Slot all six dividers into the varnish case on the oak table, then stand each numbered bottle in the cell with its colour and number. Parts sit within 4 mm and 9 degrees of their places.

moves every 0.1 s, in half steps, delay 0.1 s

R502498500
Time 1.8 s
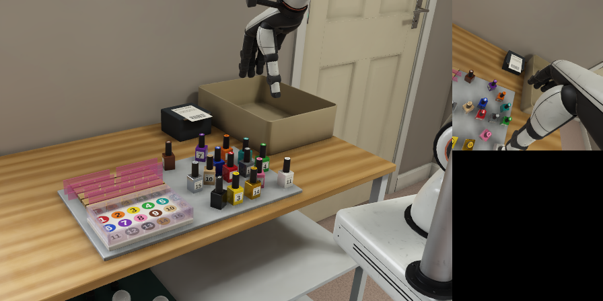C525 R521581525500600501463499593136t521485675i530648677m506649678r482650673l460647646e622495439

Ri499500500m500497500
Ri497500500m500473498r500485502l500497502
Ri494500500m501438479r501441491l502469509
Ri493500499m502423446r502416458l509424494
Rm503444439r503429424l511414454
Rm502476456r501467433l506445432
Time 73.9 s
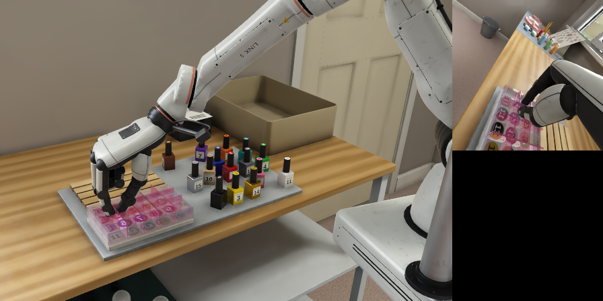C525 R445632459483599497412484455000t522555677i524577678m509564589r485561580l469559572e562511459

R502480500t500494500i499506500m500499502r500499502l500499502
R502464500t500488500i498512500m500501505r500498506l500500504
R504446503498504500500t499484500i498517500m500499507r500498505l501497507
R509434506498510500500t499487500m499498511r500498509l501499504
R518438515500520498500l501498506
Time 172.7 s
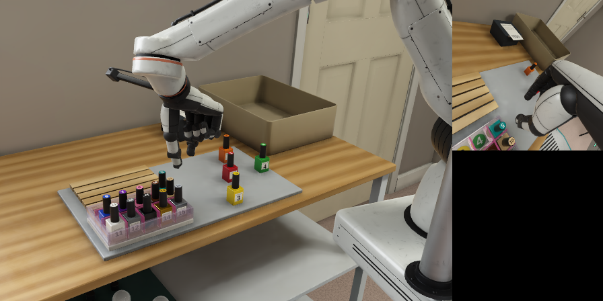C525 R480616494498600503542498591022t521536677i521598679m509561601r486558592l469557582e565508450

R582498567500492500500m500501503l500499502
R584498567500492498500r500500501
R584498567500492498500m500501502l501499501
R582498567500492498500
R582498567500494500500
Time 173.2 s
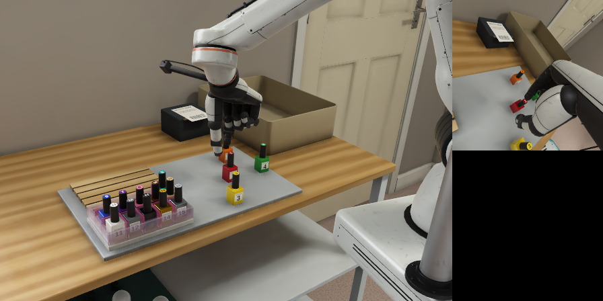C525 R502616512498600501534499594022t521536677i521598679m509561604r486557594l469556584e583500454

R578500564500494500500
R573502559500494498500
R562502551500494498500
R551504543500496498500
R534506528
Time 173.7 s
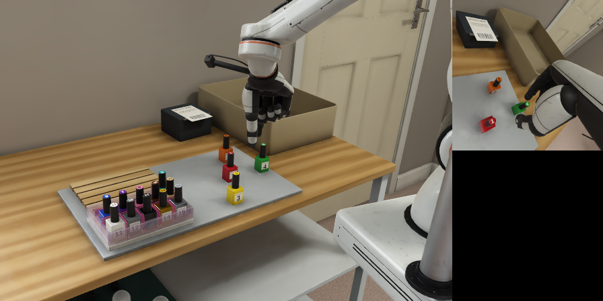C525 R522617528498600499527501596022t521536677i521598679m509561605r486557594l470556585e596496454

R518510515502498498500
R507504505
hold
R502498500
hold
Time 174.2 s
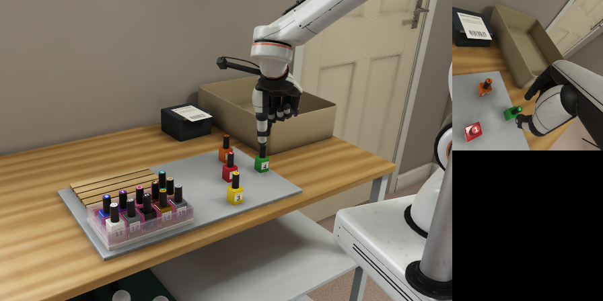C525 R527619532499600500526501597022t521536677i521598679m509561605r486557594l470556585e597496455

R502500500t500503500i500495500
R502508500t500505500i500493500
R502518498t500505500i500493500
R502524498t500505500i500493499
R502524500t500504500i501493500
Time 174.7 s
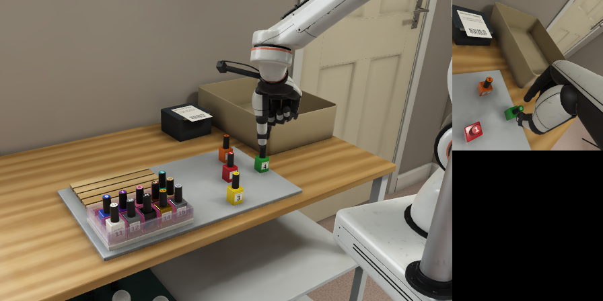C525 R527621532499600500526500597014t521541677i522591679m509561605r486557594l470556585e596496455

R500518500t500504500i501493500
R502514500t500504500i501494500
R502510500t500505500i501493500
Rt500505500i501494500
R502500498t500502500i500499500
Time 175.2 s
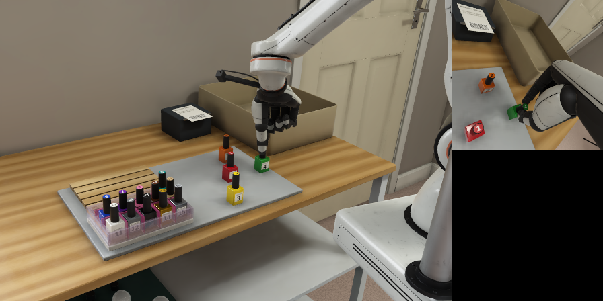C525 R527626532499600500526500597003t522547677i523582679m509561605r486557594l470556585e593497457

R502500498t500503499i500495498r500500499l500500499
Rt501507498i501491497m500500496r500500496l500501497
Rt501510497i502488496l501500496
R502496500m500500495r500500496l501501496
R502492500t501511497i502489496m500500495r500500496l501501496
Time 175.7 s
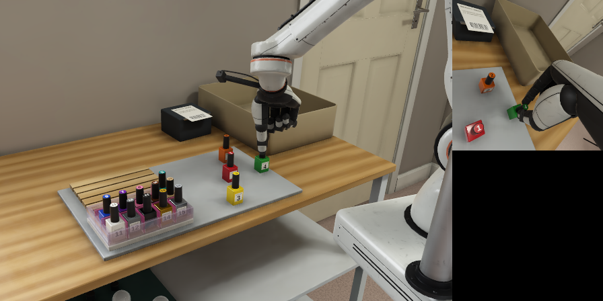C525 R527626532499600500526500597002t522548677i523580679m509562602r486557591l470556581e593497457

R500480498r500500496
R498466498m500500496r500501496l500501497
R493450493i501489497m500500496r500501496l500501497
R483438483
R465434468m500500496r499501496l500501497
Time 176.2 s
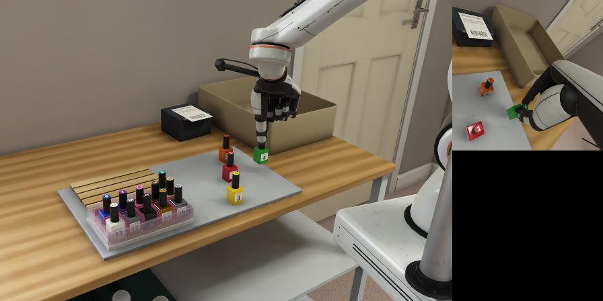C525 R525618531499600500526500597002t522548677i523580679m509562595r486558584l470558576e596496455

R449434457m500500496l500501497
R438442449498498500500
R429454441m500501497r500502498
R425466439
R424476436
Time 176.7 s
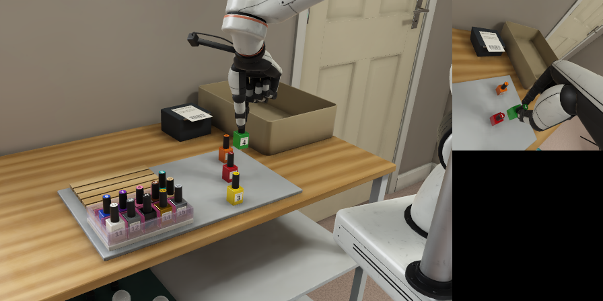C525 R509602518499600500525500597002t521548677i523580679m509563590r486559581l469559573e596496452

R422484436498498502500m500501499r499502499
R420492436
R422496436
R420498434500498500500
R420500434
